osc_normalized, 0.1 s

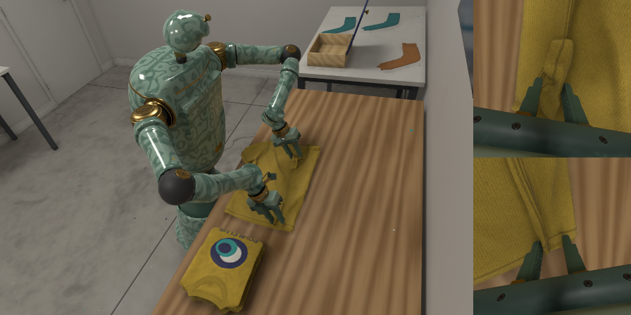R 482 -231 29, 42 -1 -91, 91 1 42, 31. L 454 104 39, 43 0 -90, -90 -1 -43, 30. Base. Camera 730 -862 947, -37 65 -66, 91 40 -13

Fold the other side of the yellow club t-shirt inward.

[-0.045, 0.001, 0.012, 0.000, 0.000, 0.000, 0.44, -0.042, 0.000, 0.014, 0.000, 0.000, 0.000, 0.45, 0.000, 0.000, 0.000]
